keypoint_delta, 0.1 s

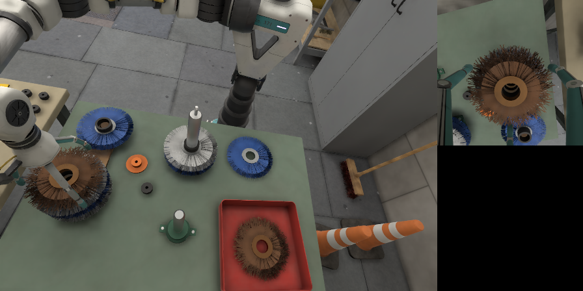R -321 635 245, 0 100 0, -68 0 73, 175, tips 0 -100 196, 88 51 196, -90 52 195. Base. Camera 782, 15 84 52, 99 -17 0

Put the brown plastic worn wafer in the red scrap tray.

R500494500t500521506i469482509m530483509 B500500500
